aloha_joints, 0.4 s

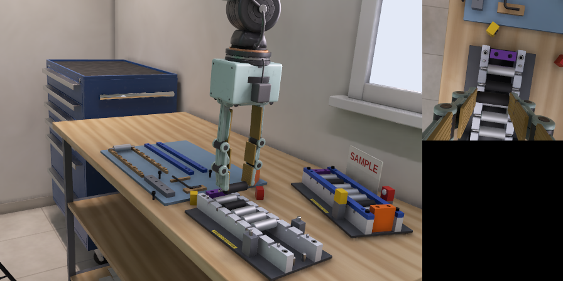R joints 18 63 71 1 47 72, 947 -296 117, -1 2 -100, 100 -1 -1, 55. Torso joints 264. Base. Camera 421 -951 429, 55 79 -27, 83 -56 6
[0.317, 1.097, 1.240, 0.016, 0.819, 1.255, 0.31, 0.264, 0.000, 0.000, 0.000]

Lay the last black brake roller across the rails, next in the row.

[0.410, 1.162, 1.081, 0.000, 0.902, 1.174, 0.25, 0.264, 0.000, 0.000, 0.000]
